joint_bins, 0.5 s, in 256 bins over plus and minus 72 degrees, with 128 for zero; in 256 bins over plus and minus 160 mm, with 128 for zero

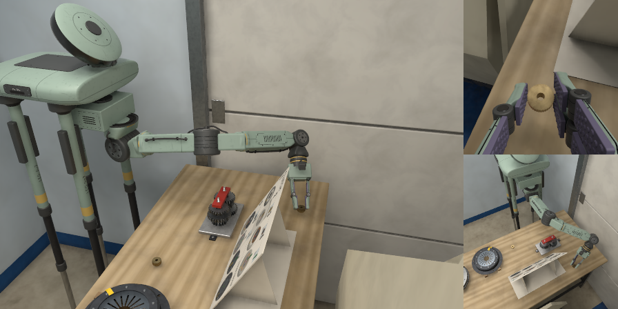R joints 6 104 -113 58 -106 99 117, 912 68 74, 26 -65 -71, -94 -35 -1, 29. Torso joints 618. Base. Camera 1111 -1110 925, -32 82 -48, 93 36 -2

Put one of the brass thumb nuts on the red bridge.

148 146 141 181 139 139 149 52 128 128 128 128
